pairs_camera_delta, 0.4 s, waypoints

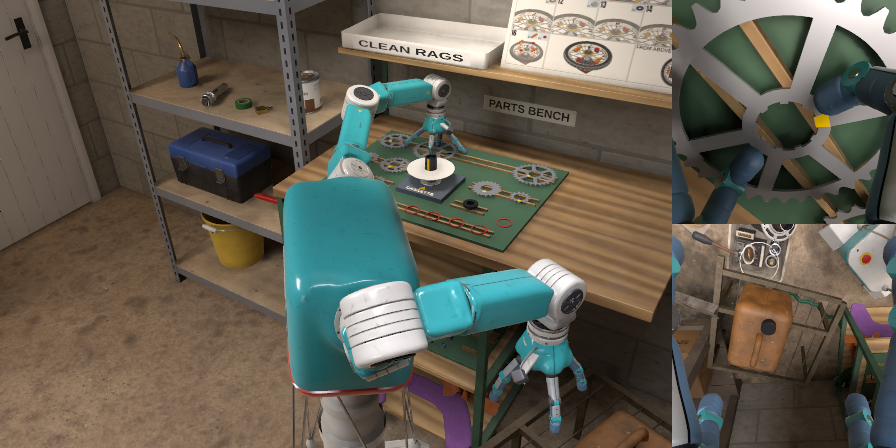R 331 271 1040, 7 83 55, -9 -54 84, 126, tips 0 -73 123, 72 0 123, 0 72 123, -72 0 123. L 319 -235 2037, 7 83 55, -39 53 -75, 43, tips 0 30 111, 94 0 110, 0 -27 111, -95 0 109. Base. Camera 1824, -7 -83 -55

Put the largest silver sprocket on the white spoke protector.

R: position x=+0 y=+0 z=+0 index index_x=+0 index_y=+0 index_z=+0 ring ring_x=+0 ring_y=+0 ring_z=+0 | L: position x=-5 y=-10 z=-13 rotation rx=+4.1 ry=+1.4 rz=-2.6 grip=-15 thumb thumb_x=+0 thumb_y=-5 thumb_z=-2 index index_x=-6 index_y=+0 index_z=+5 middle middle_x=+0 middle_y=+8 middle_z=-4 ring ring_x=+7 ring_y=+0 ring_z=+6 | base forward=+0 left=+0 turn_left=+0.0
